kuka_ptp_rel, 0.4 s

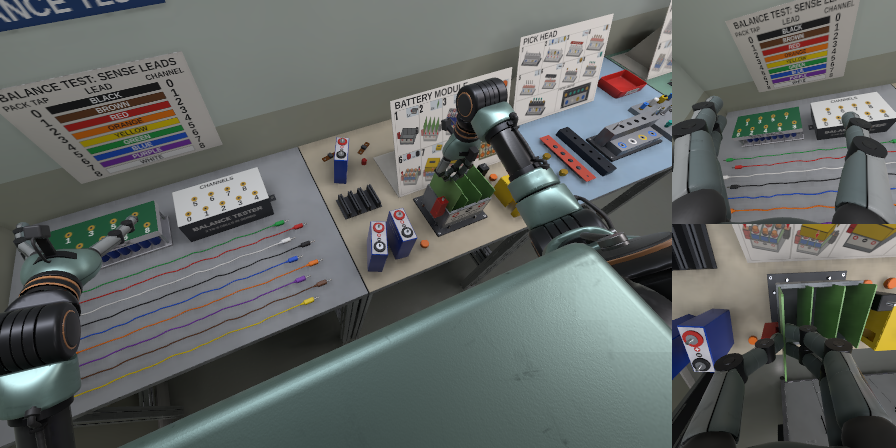R joints 15 42 85 37 -102 85, 475 -504 188, -1 -7 -100, 1 -100 7, 0, tips 0 -7 144, 12 6 146, -12 6 146. L joints -13 17 136 0 -55 92, 531 282 348, 93 4 -37, -5 -97 -25, 126, tips 0 75 145, 12 -74 147, -12 -74 147. Torso joints 935. Base. Camera 116 -27 801, 47 -20 -86, -39 -92 0

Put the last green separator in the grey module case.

R: PTP_REL {A1 -0.76, A2 -3.29, A3 -5.07, A4 -3.60, A5 5.15, A6 -2.51}
L: PTP_REL {A1 0.03, A2 0.02, A3 -0.06, A4 0.02, A5 0.01, A6 0.01}
